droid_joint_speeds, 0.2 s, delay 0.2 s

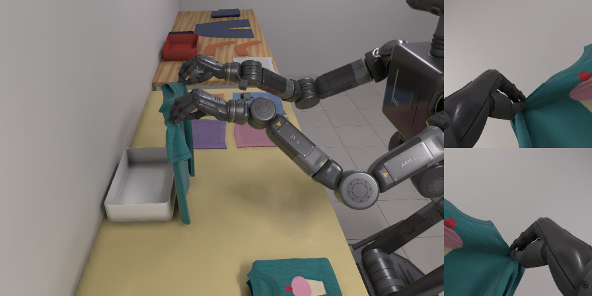R joints 61 14 -35 79 -18 -42 49, 748 -126 383, 86 0 -50, 50 1 86, 0, tips 15 38 124, 22 52 126, 4 51 126, -12 46 122, -28 49 109. L joints 60 13 -34 79 -18 -41 48, 748 128 382, 87 0 -50, -50 0 -87, 0, tips 14 -40 124, 22 -53 126, 4 -54 126, -13 -47 122, -28 -49 109. Torso joints 301. Base. Camera 634 998 823, 0 -85 -53, -100 2 -3

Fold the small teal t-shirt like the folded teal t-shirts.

[-0.33, 0.01, 0.07, 0.20, -0.27, 0.07, 0.15, 1.00, 0.000, 0.000, 0.000, 0.000, 0.000, 0.000, 0.000, 0.000, 0.000, 0.000, 0.000, 0.000, 0.000, 0.000, 0.000, -0.30, 0.02, 0.05, 0.19, -0.21, 0.05, 0.10, 1.00, 0.000, 0.000, 0.000, 0.000, 0.000, 0.000, 0.000, 0.000, 0.000, 0.000, 0.000, 0.000, 0.000, 0.000, 0.000, 0.000, 0.000, 0.000, 0.00]
